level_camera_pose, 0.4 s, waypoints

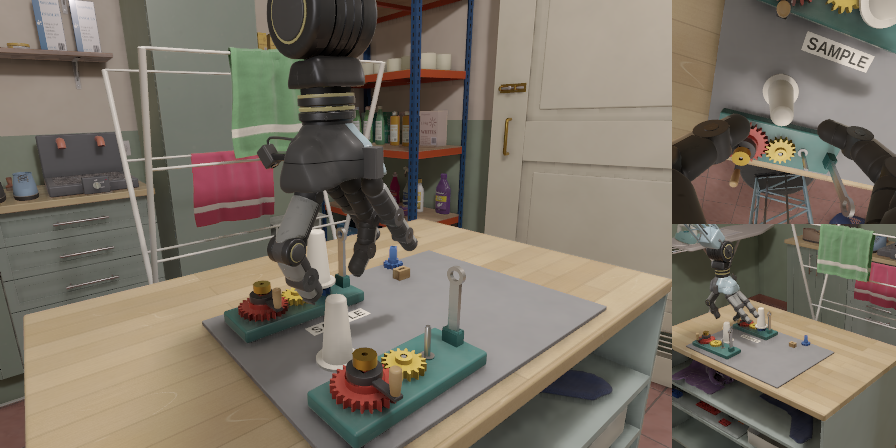R -5 185 455, 2 100 3, 62 -4 78, 62, tips 0 -43 168, 30 125 157, 0 42 171, -30 122 159. Camera 1163, -1 26 97, 100 3 0
R499546364502600503562496578062t500500500i500500500m500500500r500500500

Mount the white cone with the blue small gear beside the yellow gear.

R499559364502600503562496579052t500505492m500493491r500502498
